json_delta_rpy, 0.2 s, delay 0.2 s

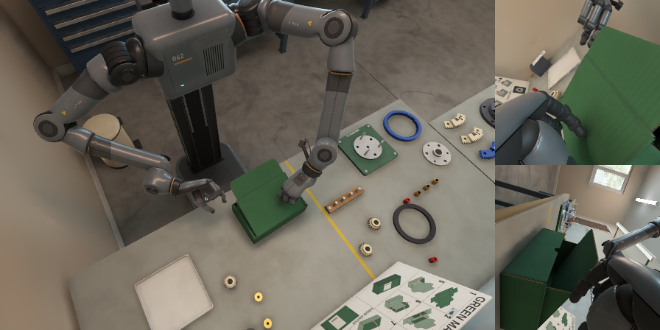R 483 -151 986, 91 23 -33, -15 96 23, 21, tips 17 20 123, 26 73 125, 6 44 75, -13 41 67. L 582 87 977, 10 -1 -99, -12 99 -3, 21, tips 17 -21 123, 26 -74 126, 6 -44 75, -13 -40 66. Base. Camera 815 -244 1892, -40 25 -88, 51 86 2

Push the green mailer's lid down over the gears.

{"right": {"position": {"x": 2.5, "y": -2.8, "z": 2.0}, "rotation": {"roll": 1.0, "pitch": 7.8, "yaw": -1.8}, "grip": 0.27, "thumb": {"thumb_x": -0.1, "thumb_y": -1.5, "thumb_z": 0.0}, "index": {"index_x": 0.1, "index_y": 0.9, "index_z": 0.0}}, "left": {"position": {"x": -2.4, "y": -0.7, "z": -9.6}, "grip": 0.20, "index": {"index_x": -0.1, "index_y": 1.3, "index_z": 0.3}}}
